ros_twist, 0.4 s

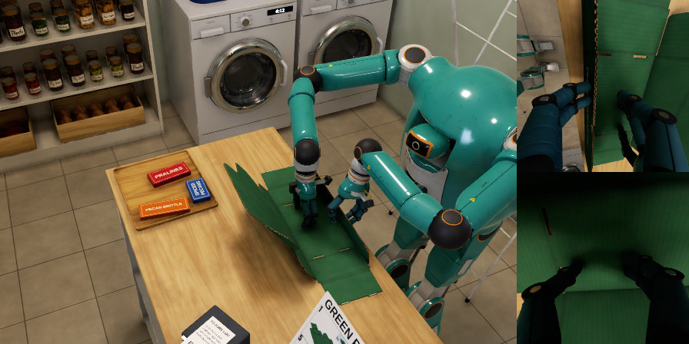R 474 -84 869, 0 1 -100, 8 100 1, 60, tips 0 -39 145, 12 37 146, -12 39 146. L 408 27 924, 20 -2 -98, 98 -6 20, 37, tips 0 29 145, 12 -25 146, -12 -25 146. Base. Camera 1083 927 2044, -32 -69 -65, -91 41 0

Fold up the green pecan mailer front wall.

right_twist: {linear: {x: -0.024, y: 0.027, z: 0.038}, angular: {x: -0.01, y: -0.01, z: -0.07}}
right_gripper: {position: 0.066}
right_thumb: {thumb_x: 0.000, thumb_y: 0.000, thumb_z: 0.000}
right_index: {index_x: 0.000, index_y: 0.000, index_z: 0.000}
right_middle: {middle_x: 0.000, middle_y: 0.000, middle_z: 0.000}
left_twist: {linear: {x: -0.094, y: 0.030, z: 0.052}, angular: {x: -0.15, y: 0.03, z: 0.21}}
left_gripper: {position: 0.033}
left_thumb: {thumb_x: 0.000, thumb_y: -0.017, thumb_z: -0.001}
left_index: {index_x: 0.000, index_y: 0.000, index_z: 0.000}
left_middle: {middle_x: 0.000, middle_y: -0.009, middle_z: 0.002}
cmd_vel: {linear: {x: 0.000, y: 0.000}, angular: {z: 0.000}}
